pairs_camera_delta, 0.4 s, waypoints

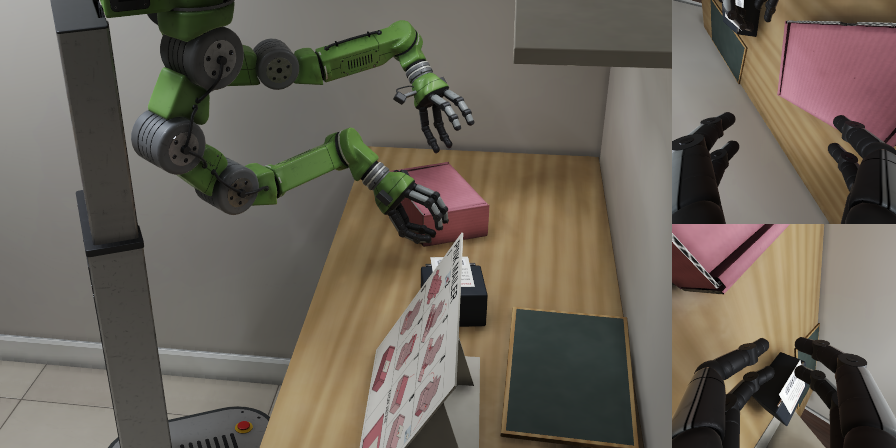R 207 8 2000, 75 66 -6, 53 -64 -56, 28, tips 18 -24 146, 18 20 146, -18 20 146, -18 -20 146. L 265 -206 2172, 44 88 -18, -27 32 91, 110, tips 18 63 147, 18 -63 147, -18 -62 146, -18 62 146. Base. Camera 1931, -3 -88 -48

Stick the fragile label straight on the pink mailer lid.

R: position x=+5 y=+25 z=-18 rotation rx=-1.2 ry=+10.8 rz=-7.5 grip=-2 thumb thumb_x=+0 thumb_y=+3 thumb_z=+0 index index_x=+0 index_y=+0 index_z=+0 middle middle_x=+0 middle_y=+1 middle_z=+0 ring ring_x=+0 ring_y=-1 ring_z=+1 | L: position x=+0 y=+0 z=+1 rotation rx=+0.0 ry=+0.0 rz=-0.1 grip=-1 thumb thumb_x=+0 thumb_y=+0 thumb_z=+0 index index_x=+0 index_y=+0 index_z=+0 middle middle_x=+0 middle_y=+0 middle_z=+0 ring ring_x=+0 ring_y=+0 ring_z=+0 | base forward=+0 left=+0 turn_left=+0.0
